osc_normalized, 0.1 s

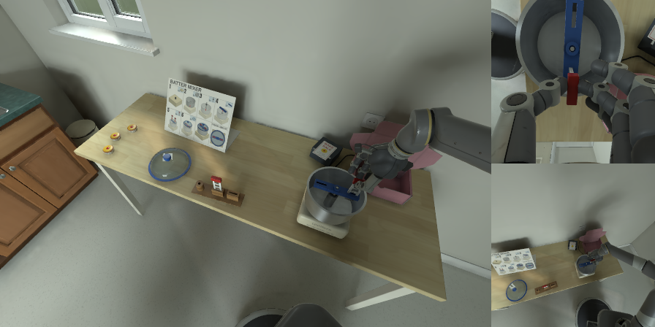R 572 269 285, -3 19 -98, 90 44 6, 10, tips 0 -18 177, 30 33 178, 0 15 175, -30 32 178. Base. Head 48 51. Camera -9 213 908, 42 47 -78, 74 -67 0

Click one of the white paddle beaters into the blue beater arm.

[-0.004, -0.002, -0.089, 0.000, 0.000, 0.000, 1.00, 0.000, 0.000, 0.000, 0.000, 0.000, 0.000, 0.000, 0.000, 0.000, 0.000, 0.000, 0.000, 0.000, 0.000, 0.000, 0.000, 0.000]
